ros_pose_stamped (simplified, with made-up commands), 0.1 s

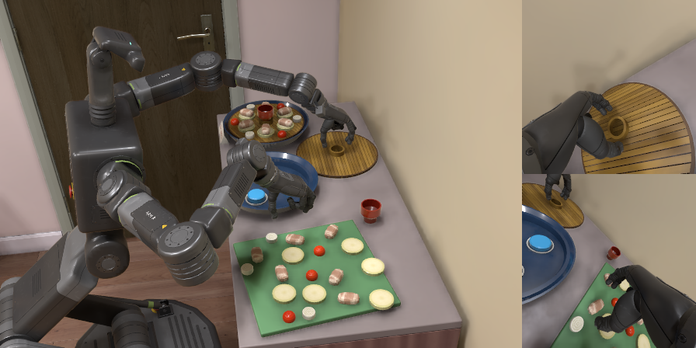R 439 -281 109, 0 1 -100, 100 1 0, 64, tips 15 7 125, 24 86 126, 7 86 125, -10 41 66, -21 39 59. L 715 52 49, 0 0 -100, -100 5 0, 62, tips 15 -8 124, 24 -85 125, 6 -85 125, -10 -40 66, -21 -39 60. Base. Camera 54 -1394 1063, 22 78 -58, 95 -31 -5
right_pose: {position: {x: 0.4387, y: -0.2807, z: 0.1093}, orientation: {x: -0.703, y: -0.711, z: -0.003, w: 0.003}}
right_gripper: {position: 0.0641}
right_thumb: {thumb_x: 0.0146, thumb_y: 0.0073, thumb_z: 0.1247}
right_index: {index_x: 0.0238, index_y: 0.0864, index_z: 0.1255}
right_middle: {middle_x: 0.0067, middle_y: 0.0864, middle_z: 0.1253}
right_ring: {ring_x: -0.0098, ring_y: 0.0405, ring_z: 0.0657}
right_little: {little_x: -0.0210, little_y: 0.0390, little_z: 0.0593}
left_pose: {position: {x: 0.7149, y: 0.0518, z: 0.0493}, orientation: {x: 0.689, y: -0.725, z: -0.001, w: 0.002}}
left_gripper: {position: 0.0621}
left_thumb: {thumb_x: 0.0153, thumb_y: -0.0083, thumb_z: 0.1243}
left_index: {index_x: 0.0238, index_y: -0.0854, index_z: 0.1253}
left_middle: {middle_x: 0.0060, middle_y: -0.0853, middle_z: 0.1253}
left_ring: {ring_x: -0.0098, ring_y: -0.0399, ring_z: 0.0659}
left_little: {little_x: -0.0214, little_y: -0.0391, little_z: 0.0600}
base: {forward: 0.0000, left: 0.0000, turn_left: 0.000}

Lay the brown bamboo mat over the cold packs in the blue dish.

right_pose: {position: {x: 0.4365, y: -0.3159, z: 0.0969}, orientation: {x: -0.706, y: -0.708, z: 0.000, w: 0.000}}
right_gripper: {position: 0.0642}
right_thumb: {thumb_x: 0.0147, thumb_y: 0.0066, thumb_z: 0.1246}
right_index: {index_x: 0.0238, index_y: 0.0866, index_z: 0.1255}
right_middle: {middle_x: 0.0066, middle_y: 0.0866, middle_z: 0.1254}
right_ring: {ring_x: -0.0099, ring_y: 0.0406, ring_z: 0.0653}
right_little: {little_x: -0.0216, little_y: 0.0390, little_z: 0.0594}
left_pose: {position: {x: 0.7150, y: 0.0521, z: 0.0490}, orientation: {x: 0.689, y: -0.724, z: 0.000, w: 0.003}}
left_gripper: {position: 0.0624}
left_thumb: {thumb_x: 0.0152, thumb_y: -0.0080, thumb_z: 0.1243}
left_index: {index_x: 0.0238, index_y: -0.0858, index_z: 0.1253}
left_middle: {middle_x: 0.0061, middle_y: -0.0851, middle_z: 0.1253}
left_ring: {ring_x: -0.0098, ring_y: -0.0400, ring_z: 0.0657}
left_little: {little_x: -0.0211, little_y: -0.0391, little_z: 0.0601}
